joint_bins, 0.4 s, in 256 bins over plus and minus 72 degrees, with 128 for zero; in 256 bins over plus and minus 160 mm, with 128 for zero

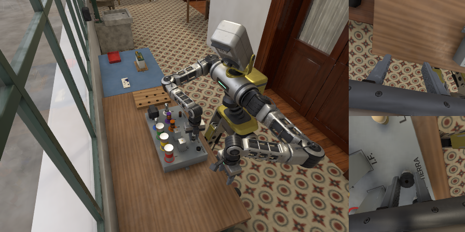R joints 77 3 -92 104 -103 91 -158, 305 68 93, 0 0 -100, -98 19 0, 27. L joints 116 91 -107 119 -86 99 25, 324 403 207, 0 0 -100, -6 -100 0, 60. Torso joints 437. Base. Camera 697 768 1020, -27 -68 -69, -92 38 -2

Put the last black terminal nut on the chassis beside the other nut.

124 128 130 128 124 130 179 50 128 128 128 128 128 128 128 139 128 128 128 128
